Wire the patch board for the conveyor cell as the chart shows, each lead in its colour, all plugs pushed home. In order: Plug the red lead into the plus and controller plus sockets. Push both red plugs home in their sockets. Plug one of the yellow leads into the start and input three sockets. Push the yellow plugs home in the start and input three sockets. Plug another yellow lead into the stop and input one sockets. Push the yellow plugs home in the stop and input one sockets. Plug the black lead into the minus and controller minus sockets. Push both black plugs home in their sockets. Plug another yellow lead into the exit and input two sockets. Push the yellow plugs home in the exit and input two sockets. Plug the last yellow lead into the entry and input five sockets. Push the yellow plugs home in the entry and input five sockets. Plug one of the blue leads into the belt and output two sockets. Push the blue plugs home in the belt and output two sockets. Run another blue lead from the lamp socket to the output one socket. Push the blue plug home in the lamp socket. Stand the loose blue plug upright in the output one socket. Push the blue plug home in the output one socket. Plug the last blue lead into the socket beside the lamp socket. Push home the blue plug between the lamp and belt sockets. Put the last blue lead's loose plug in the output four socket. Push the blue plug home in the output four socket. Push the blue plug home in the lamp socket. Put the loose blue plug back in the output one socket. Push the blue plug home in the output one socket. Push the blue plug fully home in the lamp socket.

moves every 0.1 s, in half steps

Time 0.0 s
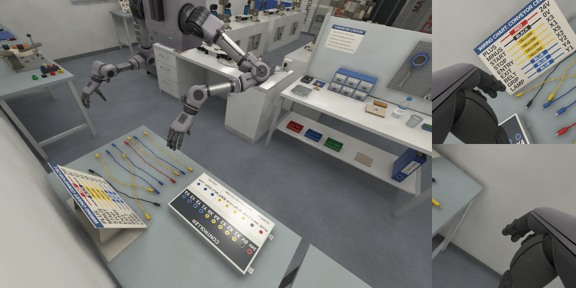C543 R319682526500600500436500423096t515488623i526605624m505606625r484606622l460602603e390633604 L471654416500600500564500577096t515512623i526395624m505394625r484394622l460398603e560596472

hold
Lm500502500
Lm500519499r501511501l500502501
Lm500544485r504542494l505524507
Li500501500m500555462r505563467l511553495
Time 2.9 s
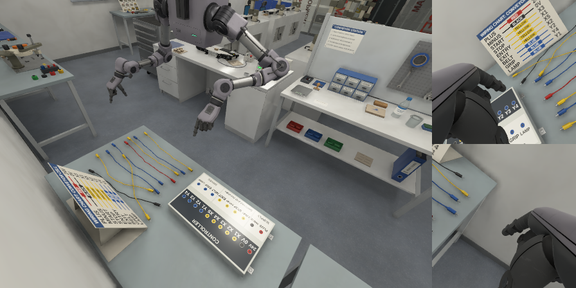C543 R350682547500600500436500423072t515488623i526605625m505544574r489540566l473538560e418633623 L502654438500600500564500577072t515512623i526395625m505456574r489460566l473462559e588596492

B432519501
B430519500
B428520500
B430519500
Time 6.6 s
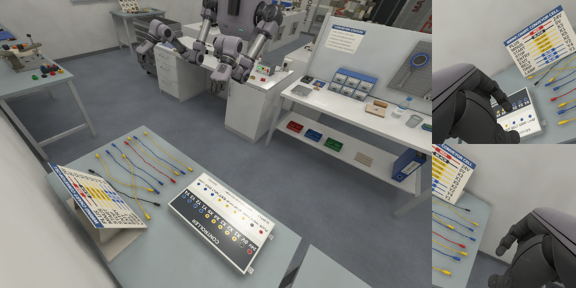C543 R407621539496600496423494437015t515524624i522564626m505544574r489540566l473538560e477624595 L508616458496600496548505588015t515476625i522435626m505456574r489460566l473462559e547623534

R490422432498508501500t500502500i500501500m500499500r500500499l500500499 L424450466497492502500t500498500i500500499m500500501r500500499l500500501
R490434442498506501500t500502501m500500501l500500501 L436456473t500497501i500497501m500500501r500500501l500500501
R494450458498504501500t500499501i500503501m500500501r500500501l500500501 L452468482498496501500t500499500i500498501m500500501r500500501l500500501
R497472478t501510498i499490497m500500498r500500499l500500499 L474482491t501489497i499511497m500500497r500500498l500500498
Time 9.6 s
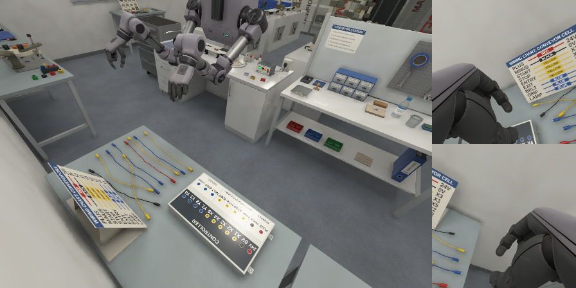C543 R381611507495600495420493441011t515528624i522565625m505543574r489540566l473538560e450616562 L469611432496600494544507590010t515472624i522436625m505456574r489460566l473462560e511616510

R500540500e500542500 L500540500e500542500
R500548500e501546502 L500548500e501546502
R500554500e502548503 L500554500e502548503
R500550500e502546503 L500550500e502546503
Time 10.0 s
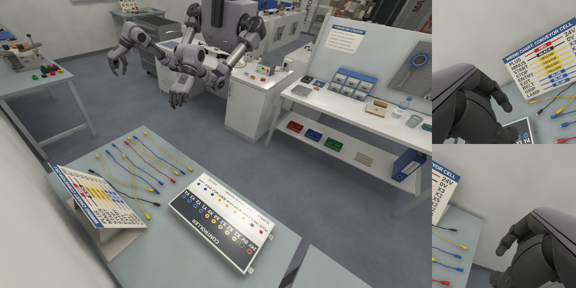C543 R381620507495600495420493441011t515528624i522565625m505543574r489540566l473538560e450625562 L469620432496600494544507590010t515472624i522436625m505456574r489460566l473462560e511625511

R500546500e500544500 L500546500e500544500
R500542500e500544500 L500542500e500544500
R500542500e500544500 L500542500e500544500
R500544500e500544500 L500542500e500544500
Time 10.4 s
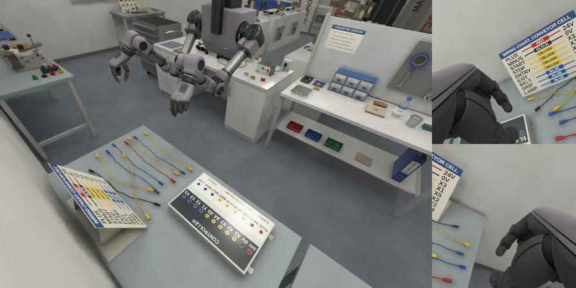C543 R381630507495600495420493441011t515528624i522565625m505543574r489540566l473538560e450634562 L469630432496600494544507590010t515472624i522436625m505456574r489460566l473462560e511634511

R500544500e500544500 L500544500e500544500
R500544500e500544500 L500544500e500544500
R500544500e500544500 L500544500e500544500
R500540500e499542498 L500542500e499542498
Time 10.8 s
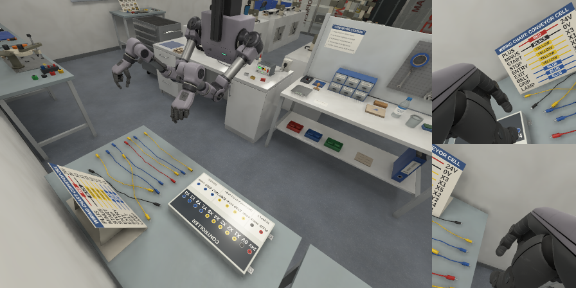C543 R381639507495600495420493441011t515528624i522565625m505543574r489540566l473538560e450643562 L469638432496600494544507590010t515472624i522436625m505456574r489460566l473462560e511643511

R500544500e500544500 L500544500e500544500
R500544500e500544500 L500544500e500544500
R500544500e500544500 L500542500e500544500
R500544500e500544500 L500544500e500544500
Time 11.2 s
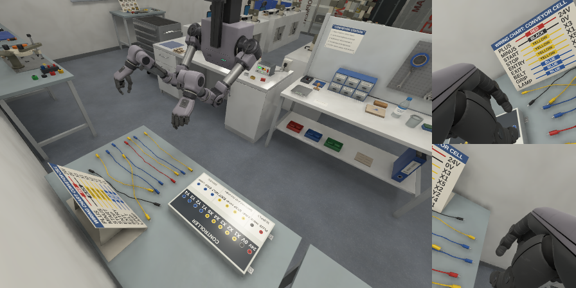C543 R381649507495600495420493441011t515528624i522565625m505543574r489540566l473538560e450652562 L469648432496600494544507590010t515472624i522436625m505456574r489460566l473462560e511652511

R500542500e500544500 L500544500e500544500
R500544500e500544500 L500544500e500544500
R500544500e500544500 L500544500e500544500
R500544500e500544500 L500542500e500544500
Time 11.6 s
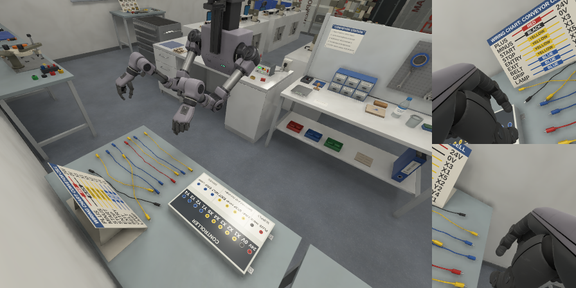C543 R380658507495600495420493441011t515528624i522565625m505543574r489540566l473538560e450661562 L469657432496600494544507590010t515472624i522436625m505456574r489460566l473462560e511661511

R500546500e500546500 L500546500e501546502
R500546500e500544500 L500546500e500546500
R500542500e500542500 L500542500e500544500
R500542500e500542500 L500542500e500542500
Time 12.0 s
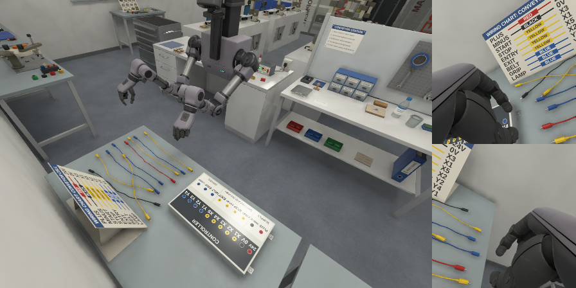C543 R381667507495600495420493441011t515528624i522565625m505543574r489540566l473538560e450671562 L469667432496600494544507590010t515472624i522436625m505456574r489460566l473462560e511670511

R500540500e500542500 L500542500e500542500
R500542500e500542500 L500544500e500542500
R500542500e500542500 L500542500e500542500
R500542500e500542500 L500540500e499542498
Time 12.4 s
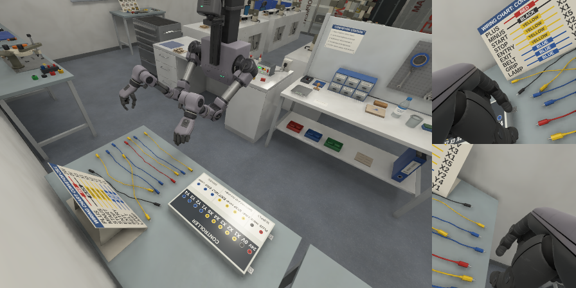C543 R381676507495600495420493441011t515528624i522565625m505543574r489540566l473538560e450679562 L469676432496600494544507590010t515472624i522436625m505456574r489460566l473462560e512679511

R500542500e500544500 L500542500e500542500
R500542500e500542500 L500542500e500544500
R500542500e500542500 L500542500e500542500
R500542500e500542500 L500542500e500542500
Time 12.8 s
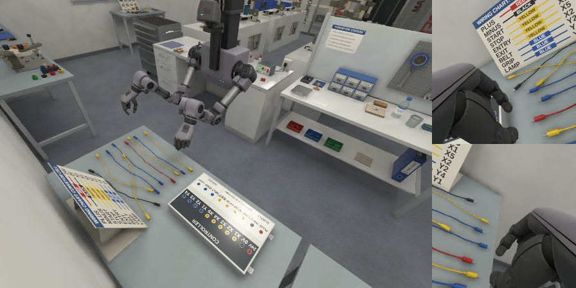C543 R381684507495600495420493441011t515528624i522565625m505543574r489540566l473538560e450688562 L469684432496600494544507590010t515472624i522436625m505456574r489460566l473462560e511688511

R500544500e500544500 L500544500e500544500
R500544500e500544500 L500544500e500544500
R500544500e500544500 L500544500e500544500
R500540500e499542498 L500540500e499542498
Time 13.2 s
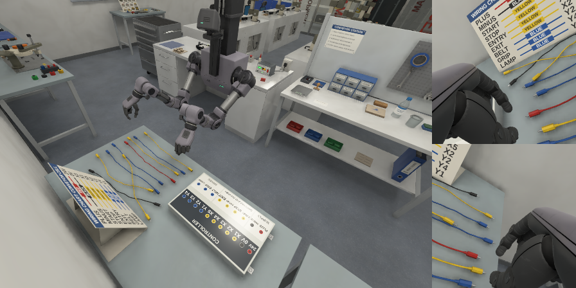C543 R381693507495600495420493441011t515528624i522565625m505543574r489540566l473538560e450697562 L469693432496600494544507590010t515472624i522436625m505456574r489460566l473462560e511697511

R500534500e498540497 L500534500e498540497
R500528500e497534495 L500526500e497534495
R500522500e498526497 L500522500e499526498
R500512500e500512500 L500514500e500514500
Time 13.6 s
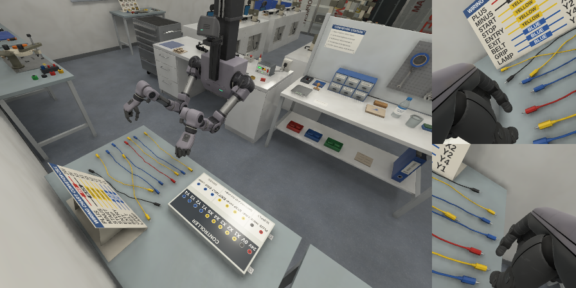C543 R381698507495600495420493441011t515528624i522565625m505543574r489540566l473538560e450704561 L470698432495600494544507590010t515472624i522436625m505456574r489460566l473462560e511704510

hold
hold
hold
hold
R496508493504500507500 L496508493496500493500
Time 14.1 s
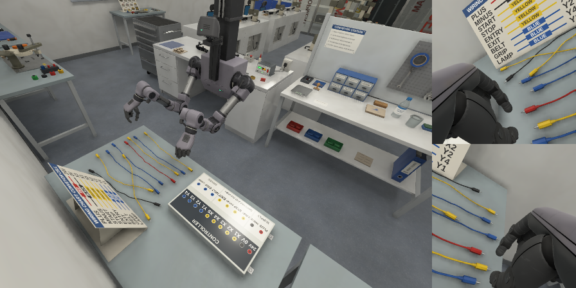C543 R381699507495600495420493441011t515528624i522565625m505543574r489540566l473538560e450705562 L469699432496600494544507590010t515472624i522436625m505456574r489460566l473462560e511705510

R488516486512500514500 L488514486488500486500
R483524478519500521500 L482522481481500479500
R478528474522500526500 L481528475478500474500
R478532471523500530500 L477534472476500471500
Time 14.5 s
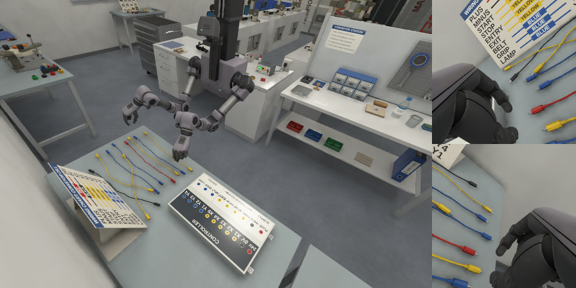C543 R377702504484599504420490440011t515528624i522565625m505543574r489540566l473538560e453704559 L467702429507599485545510589010t515472624i522436625m505456574r489460566l473462560e508704513

R480534470523500530500 L477534472476500471500
R481538467524500529500 L473536475474500472500
R481538467524500529500 L473538475474500472500
R482542466524500532500 L472542476474500472500
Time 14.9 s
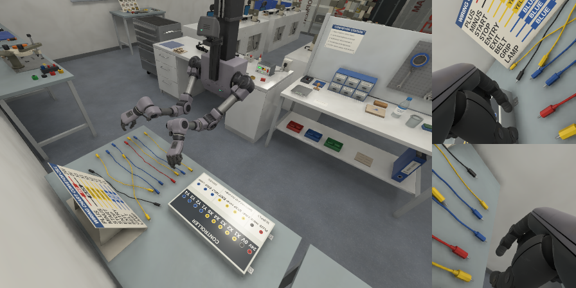C543 R372710498462590523423484438011t515528624i522565625m505543574r489540566l473538560e456702557 L463710422529590467548516586010t515472624i522436625m505456574r489460566l473462560e505703516

R485544467523498530500 L471546478474500472500
R486558464523498530500 L469558480476500471500
R487566466522500529500 L469568482477500472500
R492570477516500520500 L478568488482500481500
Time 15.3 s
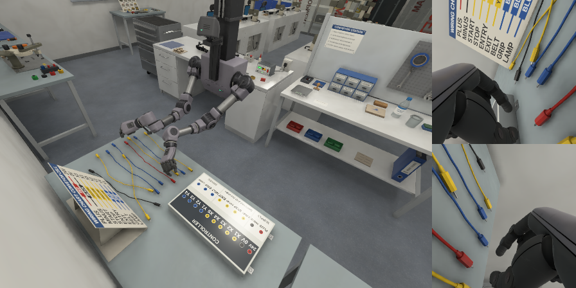C543 R368720491445575537428479434011t515528624i522565625m505543574r489540566l473538560e456701555 L457720417547575453551521583010t515472624i522436625m505456574r489460566l473462560e504701516

R496566486508498512500 L488568493491502489500
R498552497 L498552497
R500542500 L500540500
R500526500500500500500 L500524500
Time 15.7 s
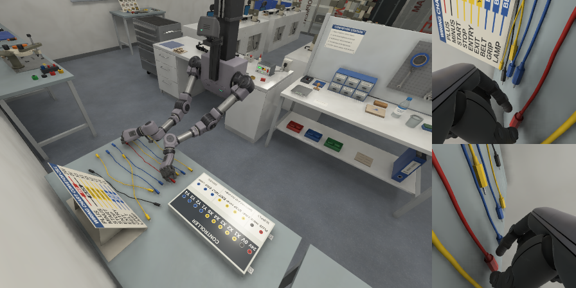C543 R367731489441570539429478433011t515528624i522565625m505543574r489540566l473538560e454701556 L456731416550570449553522582010t515472624i522436625m505456574r489460566l473462560e505701514

R500516500 L500518500
R498510501
L503508501500500500500
Rt503500500 Lt503500500
Rt504500500
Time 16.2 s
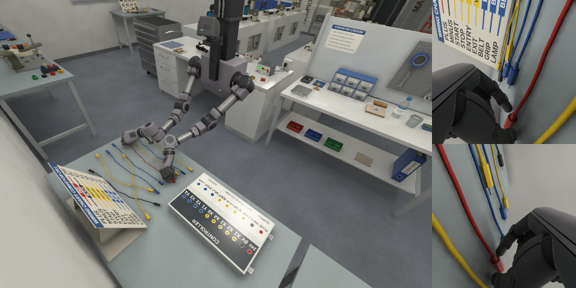C543 R367733489441570540429478433011t512528624i522565625m505543574r489540566l473538560e454700556 L455733416550570449553522582011t513472624i522436625m505456574r489460566l473462560e505701514

Rt504502500i500499500 Lt503498500i500501500
Rt503504500i500496500 Lt503495500i500504500
hold
Rt503504500i500496500 Li500504500
Rt503504500i500496500 Lt503496500i500504500
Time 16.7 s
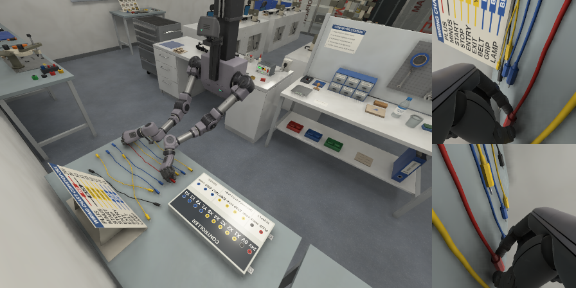C543 R367733489441570540429478433007t512531624i522561625m505543574r489540566l473538560e454700556 L455733416550570449553522582005t513468624i522440625m505456574r489460566l473462560e505701514

Ri500496500 Lt503496500i500504500
Rt503504500i500495500 Lt502496500i499505500
Rt502504501i499495500 Lt502500500i500502500
Rt502499501 Lt502498499i500502499m500500499r500500499l500500499
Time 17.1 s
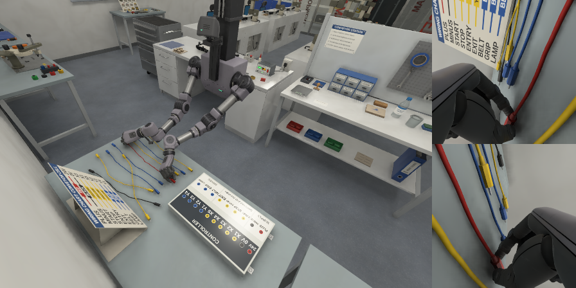C543 R367733489440570539429478433003t513533625i521558626m505543574r489540566l473538560e454700556 L455733416550570449553522582003t513467624i521443626m505456574r489460566l473462560e505701514

Rt502501500i500497499m500500499r500500499l500500499 Li500501499m500500498r500500498
Rt502501499m500500498r500500498 Ll500500498
Rl500500498 Lt502498500m500500498r500500498
hold
hold
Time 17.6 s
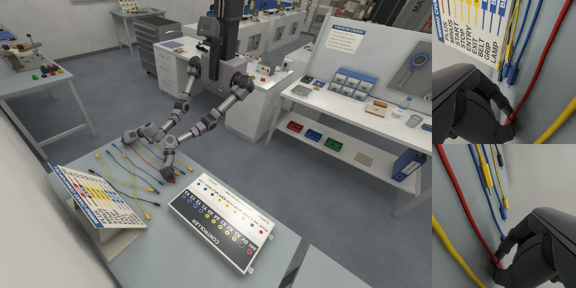C543 R367733489440570539429477433003t513533624i521558626m505544572r489540564l473538558e454700556 L455733416550570449553522582003t513467624i521442625m505456572r489460564l473462558e505701514

hold
R502498506498500497500t502505499i499494498m500500499r500500499l500500499 L503496501502500503500t502494499i499505498m500500499l500500499
R502488506496502493500t502509498i499490496m500500497r500500497l500500498 L504488502503498505500t502490497i499510496m500500497r500499498l500500498
R501476504492502488500m500500497l500500498 L504474502509498511500i499509497r500500497l500500498
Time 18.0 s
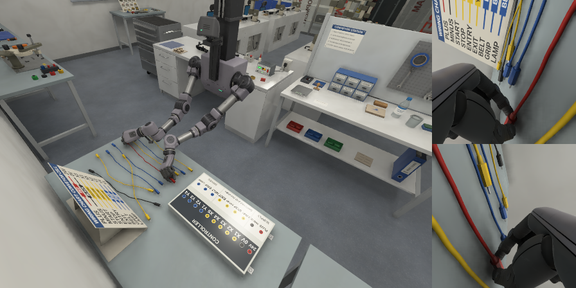C543 R368732490442572538429478433002t514533624i521557626m505544571r489540563l473538557e454701556 L456732416549572450552522582001t514466624i521443625m505456571r489460563l473462557e505701514

R498462501486502483500t501505499i499495498m500500497r500500497l500500498 L503464501514498517500t502495499i500505499m500500497r500500497l500500498
R499452503480504477500t502504499i500497499m500500497r500501497l500501498 L500452500519496525500t502496499i500504499m500500497r500500497l500499498
R504448502475504473500t502506498i500496498m500500497 L501450504522496529500t502495499i500506498m500500497r500499498
R504446502474504472500t502507498i500494498r500501498l500501498 L497444507523496530500t501493498i499507497m500500497r500499498l500499498
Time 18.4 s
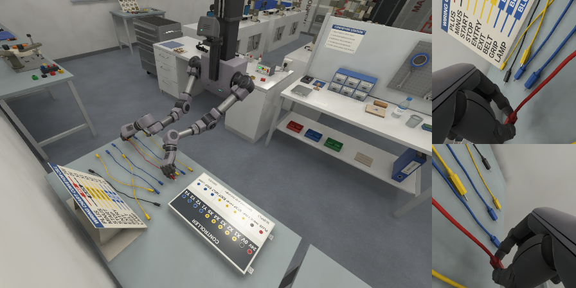C543 R368724490454584529424480438002t514533624i521557625m505544567r488541559l473538554e455700556 L456724417537584461547520586002t514466624i521443625m505456567r488459559l473461554e504701514

R506446501476504471500i499492497m500501498r500501498 L496446508523496530500t501492498i499508497r500499498l500499498
R504444499476506471500t501508498i499491497m500501498l500501498 L492444510524496532500t501490497i499508497m500499498r500499498
R506446498476504471500t501510497i499490496m500501498r500501498 L492446513524496529500t502489497i499509497m500499498r500499498l500499498
R509448499474504472500t502509498i500492497m500501498 L488448515524496529500
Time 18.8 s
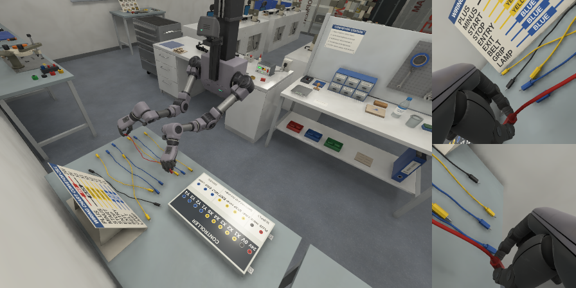C543 R370713489473595514419486443002t513534624i521556625m505545565r488542557l472539552e451697554 L454714420518596476541515590001t512466624i521443625m505455564r488458557l472460552e503698512

R511448498473504470500t503507498i500493498r500501499l500501499 L485448517524496529500t503491498r500499499
R513448494474504469500t503506498i500495498m500500499 L482448519524496529500t503493498i500508497
R513450494476504471500t502507498i499493498 L480448521523496530500t503494498i500507497
R514448493476504471500t502506499i500494498 L478448524524496532500t502495498i500505498r500500501
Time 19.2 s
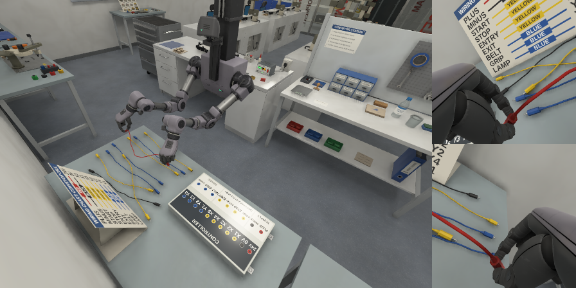C543 R373704488492600498416492447002t513534624i521557625m505545563r488543556l472540551e446694554 L450704424500600491537509593001t513466624i521443625m505455563r488457556l472460551e502694508

R517450493476504471500t502505499i500495498m500500501 L476450528526496531500t502495499i500504499m500500501r500501502l500500501
R519450489476504471500t502504499m500499502r500499501l500499501 L470450530524496529500t501496499i500503499m500501502l500501502
R521450488474504472500t502506498r500499502 L468450531523496530500m500501503r500501502
R523450487474504472500t501507498i499493498r500500501 L464452536524496532500
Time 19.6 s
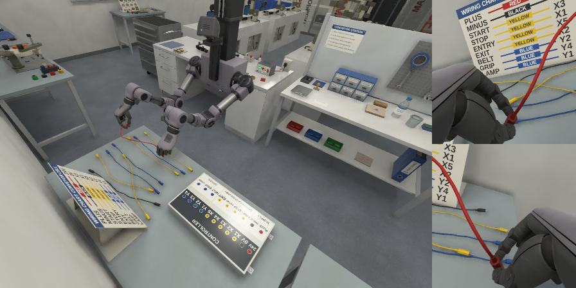C543 R378693485514596477413501451002t514533624i521557625m505544565r488542557l472540552e442691554 L442693431475596509533500595002t513466624i521443625m505456565r488458558l472461553e501690506

R523452487474504472500t501508498m500500499 L462452537524496529500
R525452483474504469500t501504499i500495499 L457450541526496531500
R528452481474504469500i500496498m500500501r500499500 L454452543524496532500
R531452482474504472500r500499501l500500501 L452454547523498530500
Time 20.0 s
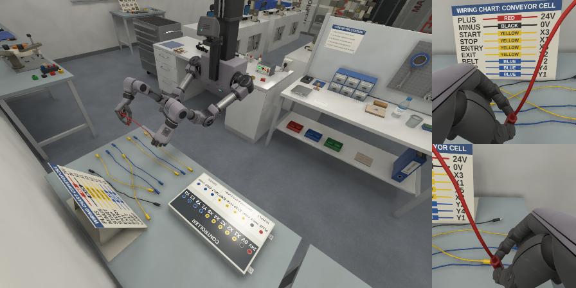C543 R384682481532586460413510452002t513534624i521557626m505544564r488542557l472539552e439689554 L433682440454586524531490595002t513466624i521443625m505456566r488458559l473461553e499687507

R533456481474504472500 L450456548523498530500
R527464482479502476500t501505499i500495499 L456462542519498525500
R520472487485502481500t501504499i500496499m500500501r500500501 L463472532515498519500
R512484492 L481484518
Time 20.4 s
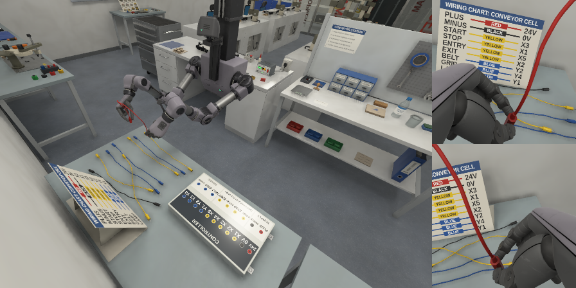C543 R390674477544572447414517452002t513534624i521557626m505544566r488542558l472539553e438688555 L423674449440572534532483593002t513466624i521443625m505456566r488458559l473461553e496686509

R507494496495500496500l500499501 L493494507503500505500
hold
hold
hold
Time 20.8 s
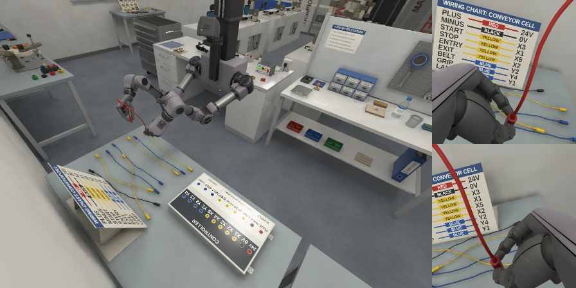C543 R391673476545571446414518452002t513534624i521557625m505544566r488542559l473539554e438689555 L422673450438571535532482593002t513466624i521443625m505456566r488458559l473461553e496686510

hold
hold
hold
hold
B501499503
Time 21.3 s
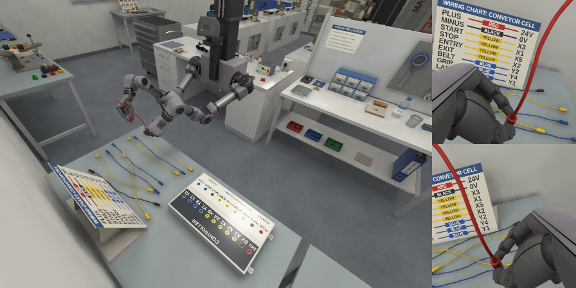C543 R391673476545571446414518452002t513534624i521557625m505544566r488542559l473539554e438689555 L422673450438571535532482593002t513466624i521443625m505456566r488458559l473461553e496686510

B505496509
B510493518
B516489526
B521486534
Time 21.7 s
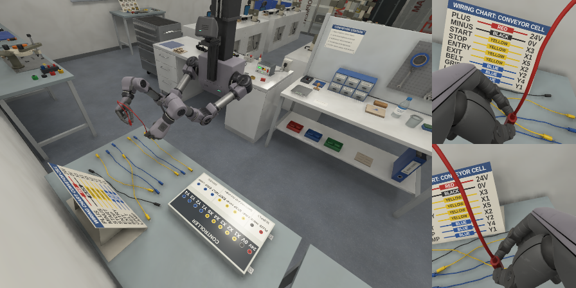C543 R392673467548571448417518447002t513534624i521557625m505544566r488542559l473539554e435689550 L425673443436571531527482595002t513466624i521443625m505456566r488458559l473461553e496686507

B525482542
B529480549
B534478556
B538476562
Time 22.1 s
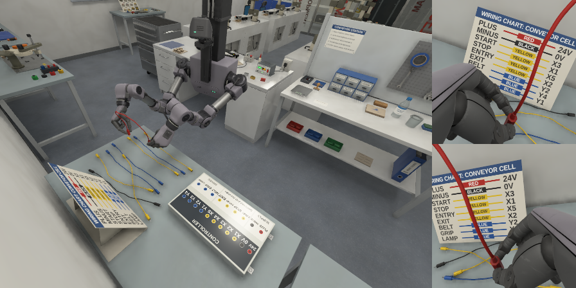C543 R397673444555571456426518435002t513534624i521557625m505544566r488542559l473539554e428688534 L434673425432570522513482598002t513466624i521443625m505456566r488458559l473461553e494686500

B542473568
B544472572
B547470578
B549469581
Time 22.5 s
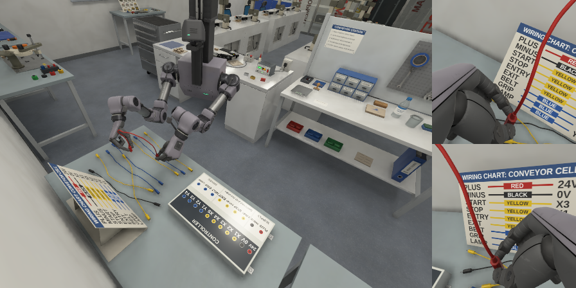C543 R410673413563571469441518421002t513534624i521557625m505544566r488542559l473539554e422688508 L450673402429570507492482598002t513466624i521443625m505456566r488458559l473461553e493686488

Lt500496499m500500501r500500501l500500501 B552467585
B554467586
B554467586
B554466588
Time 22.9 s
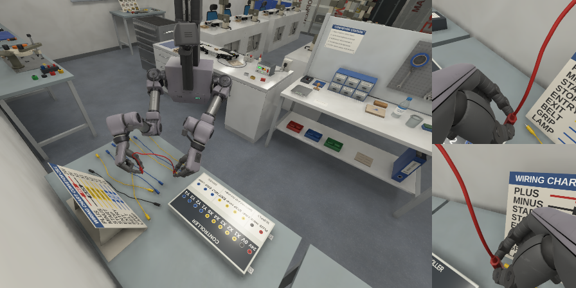C543 R433673381569571485462518409002t513534624i521557625m505544566r488542559l473539554e422688476 L474673379430570489468482593002t512466624i521443625m505456567r488458560l473461554e495686474

Li500504499 B554466589
Lt501495499i500505499m500500499 B554467588
R500500500 Lt501493498i500507498r500500499l500500499 B554467587
Lt501492498i499508497m500499498r500500498 B552468584
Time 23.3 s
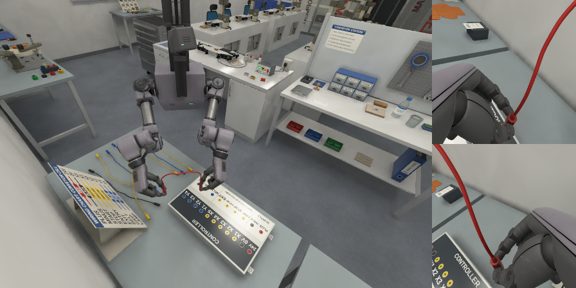C543 R460673358571571501483518403002t513534624i521557625m505544566r488542559l473539554e430688444 L501673365434570474449482584001t512466624i521443626m505456566r488458559l473461554e501686460

Lt502491498i500509497m500499498r500499497l500499498 B548469579
Rt501505498i500495498 L499502503502500499500t502490497i499509496m500499498 B546471575
Rt501507498i500494498l500501499 Lt503490497i499509496m500500498 B542473570
Rt501505499i500495499m500500499r500500499 L500500500l500500499 B539475564
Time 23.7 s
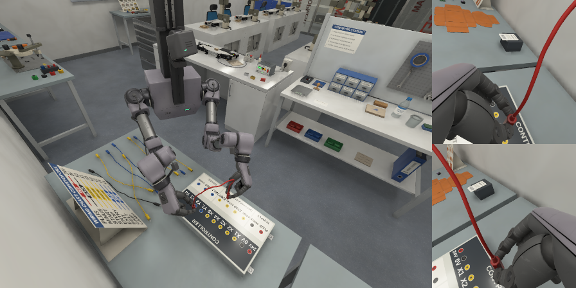C543 R491673341569571516504518402002t513534623i521557625m505544566r488542559l473539554e443688419 L529673357441571461432482571001t511465624i521444625m505455564r488457557l472460552e509686450

Rt501504499i500497499 Lt503492498i499508497r500500499 B536477559
Rt501505499i500495498 Lt503491498i499509497 B531480551
Rt501504499 Lt503492498i499508497 B526482545
Rt501505498 Lt503493498i499507498 B522484538
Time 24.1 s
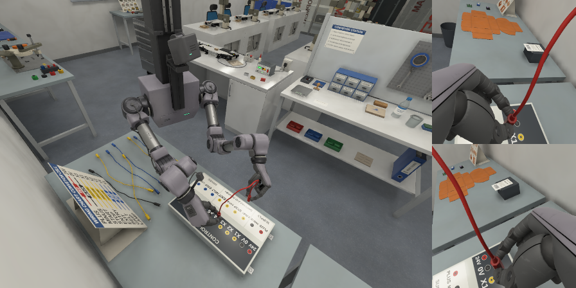C543 R518673333565571527521518404002t513534624i521557625m505544566r488542558l472539553e455688403 L552673356448571452421482558001t511465624i521443625m505455563r488457556l472460551e516686444

Rt501504499i500496499 Lt503492498i499508497 B518487530
Rm500500501r500500501 Lt503491497i499510496 B513491521
Rl500499501 Lt503492498i499509497 B508494514
Lt503493498i499507497
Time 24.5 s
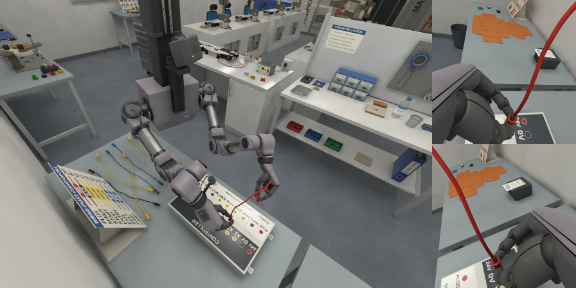C543 R526673331564571531526518405002t512534624i521557625m505544566r488542559l473539553e461688396 L559673356451571449418482554001t512465624i521443625m505455563r488457556l472460551e519686442

Lt503497499i500503499r500500501
Lm500500502r500501502l500500501
Lr500501503l500501502
Lm500500503
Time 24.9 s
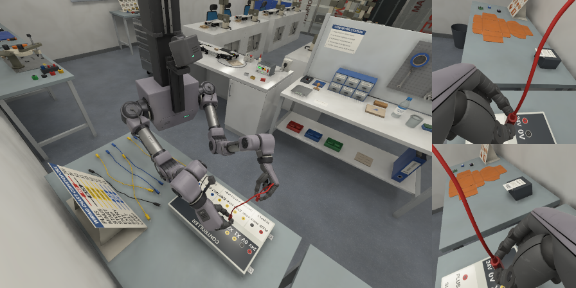C543 R526673332564571531526518405002t512534624i521557625m505544566r488542559l473539554e461689396 L559673356451571449418482554002t513466624i521443625m505455565r488458558l472461552e519686442

hold
hold
hold
hold
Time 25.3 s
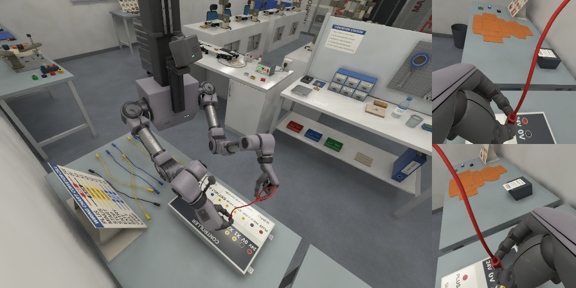C543 R526673332564571531526518405002t512534624i521557625m505544566r488542559l473539554e461689396 L559673356451571449418482554002t513466624i521443625m505455566r488458559l473461553e519686442

hold
R513520494500504500500t502505499 L507520493t501494499i500505499l500500501
R529542486500512500500i500495498l500501499 L514542486i500506498
R550562478501520502500t502507498i499494498m500500499r500500499 L525562473501498497500m500500499r500500499l500499500
